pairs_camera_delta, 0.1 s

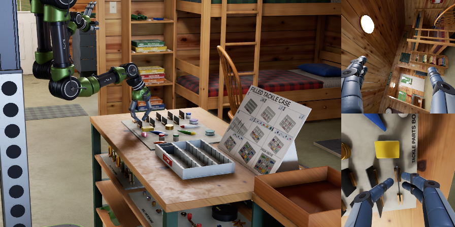R -144 20 2459, -6 97 24, -93 3 -37, 16, tips 0 -18 146, 12 15 147, -12 15 147. L -425 -548 2921, 35 -51 79, 9 85 51, 126, tips 0 75 145, 12 -74 147, -12 -74 147. Base. Camera 718, 1 -97 -26

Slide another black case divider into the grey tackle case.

R: position x=+0 y=+11 z=+2 rotation rx=+0.1 ry=+0.0 rz=+0.0 grip=-11 thumb thumb_x=+0 thumb_y=+6 thumb_z=+0 index index_x=+0 index_y=-6 index_z=+0 middle middle_x=+0 middle_y=-6 middle_z=+0 | L: position x=+0 y=+0 z=+0 index index_x=+0 index_y=+0 index_z=+0 middle middle_x=+0 middle_y=+0 middle_z=+0 | base forward=+0 left=+0 turn_left=+0.0
